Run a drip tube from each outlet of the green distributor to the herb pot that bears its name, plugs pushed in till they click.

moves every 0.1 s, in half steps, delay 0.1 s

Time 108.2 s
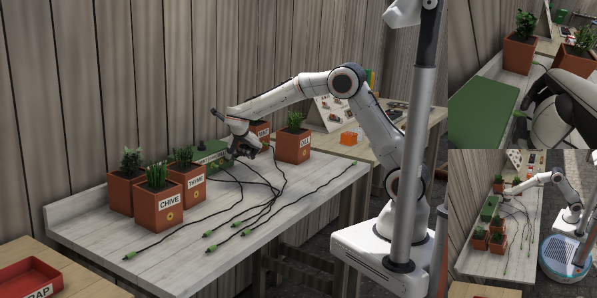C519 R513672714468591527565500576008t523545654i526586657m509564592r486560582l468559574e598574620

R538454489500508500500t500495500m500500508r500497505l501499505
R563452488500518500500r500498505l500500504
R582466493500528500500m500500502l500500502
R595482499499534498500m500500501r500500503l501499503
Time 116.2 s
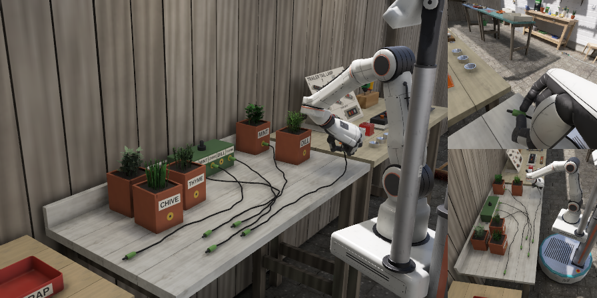C519 R626668723508589544599498487000t525551654i526579657m509564589r486561579l469560572e630561617

R477494497501464502500i501491496
R477494497499464503500
R476496498498464501500
R478498499500464500500
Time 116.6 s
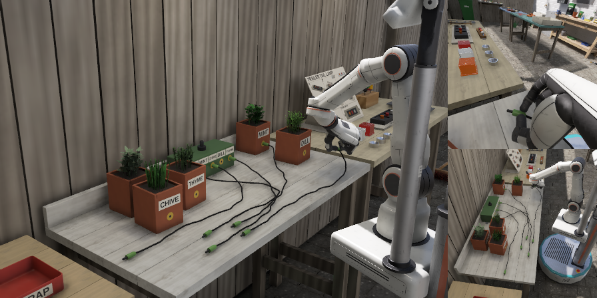C519 R620667722495589544599498514000t525551654i526579657m509564589r486561579l469560572e635559608

R477500497501462502500
R477500497499464503500
R477500500499462503500
R477502500501464502500
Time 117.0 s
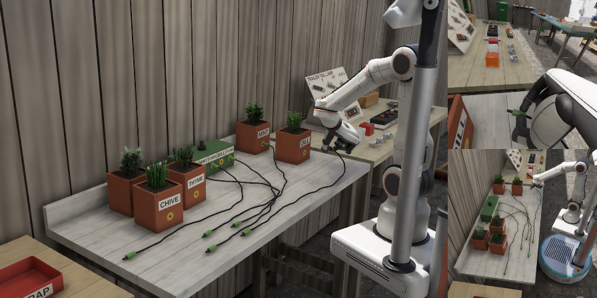C519 R614667722483590541591499542000t525551654i526579657m509564589r486561579l469560572e639558602

R478504499501464502500
R478508499501464502500
R478510502502464503500
R478512502499464503500
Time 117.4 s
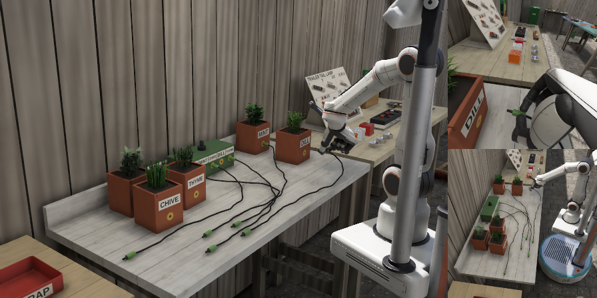C519 R608669722472589535576499565000t525551654i526579657m509564589r486561579l469560572e642557597

R479512501499464503500
R487506501501478502500
hold
Rt501508496i501493496
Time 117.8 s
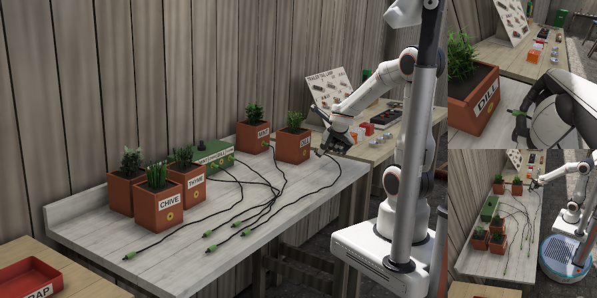C519 R603671722464589528561500579000t525551654i526579657m509564589r486561579l469560572e642557596

Rt501505498i501496498
hold
Rm500500501l500499501
R492502507499500498500r500500501
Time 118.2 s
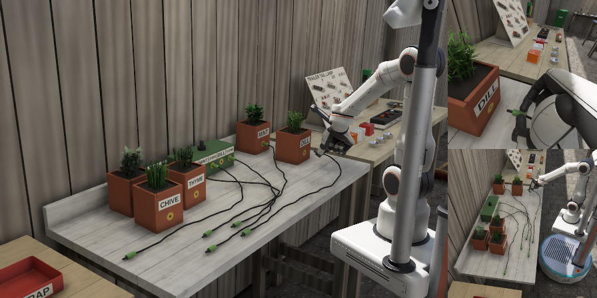C519 R603671722464589528561500579000t525551654i526579657m509564589r486561579l469560572e642557596

R476510519498502497500t501505498
R466514525497502495500
R469512523497502495500l501500500
R479506515t501506497i501495497r500500499
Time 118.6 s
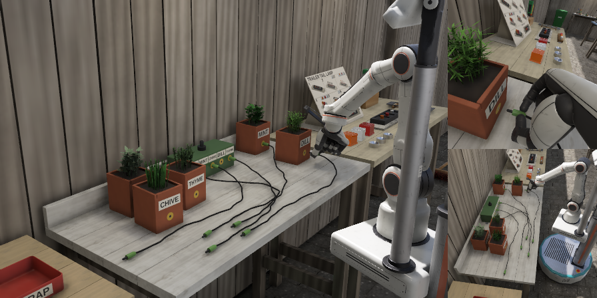C519 R598673726467591527562500578000t526551655i526579657m509564590r486561580l468559573e639558602

R491502508t501507497i501494497
Rt501508497i501493497
Rt500505498i500496498m500501499l500501499
Rl501500500
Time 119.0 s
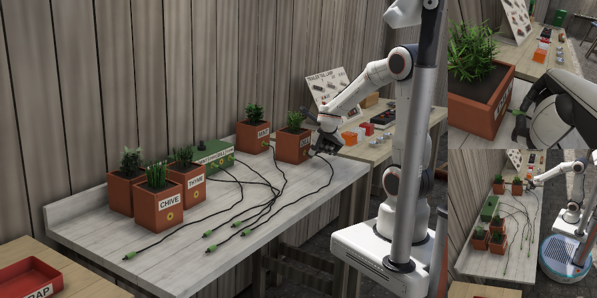C519 R596674727468591526562500578000t526551654i526579657m509564590r486561580l469559573e637558605

R498498501501498502500m500500501
R496498505499494503500t501504498
R494498506499494503500r499500500
R494498506
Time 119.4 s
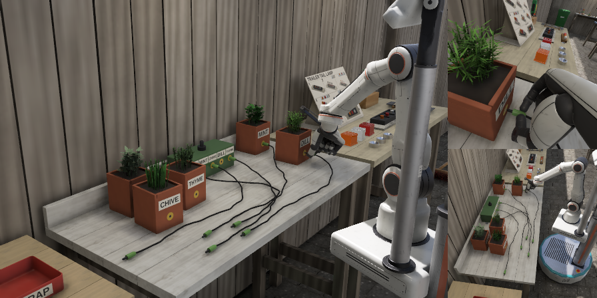C519 R595674728466591525560501580000t526551654i526579657m509564590r486561580l469559573e637558606

R495498503
hold
hold
hold
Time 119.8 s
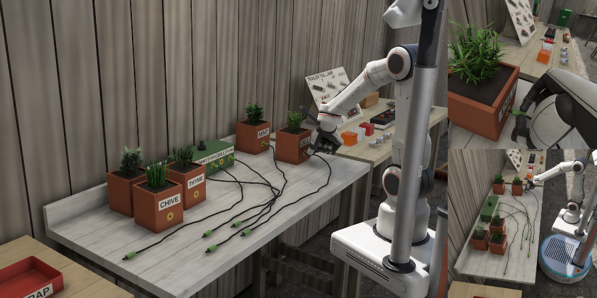C519 R594674729465590525560501580000t526551654i526579657m509564590r485561580l469559573e637558606

R499498498t500508497i501493497m500499501r500499501l501500501
Rt501512494i502489494
R497498499t501513494i502488494
Rt502513494i503487494m500501499r500501499l500500499
hold
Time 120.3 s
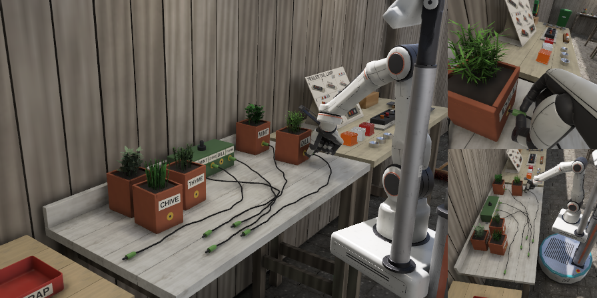C519 R594674728465590525560501580000t526551654i526578657m509563591r485560581l469559573e637558606

R495500503t502516492i503485492
R467500520500506500500t502519490i502482489m500500499
R443498534500508500500t502521488i502480487l501501500
R452496529t505524486i503477485r500501499
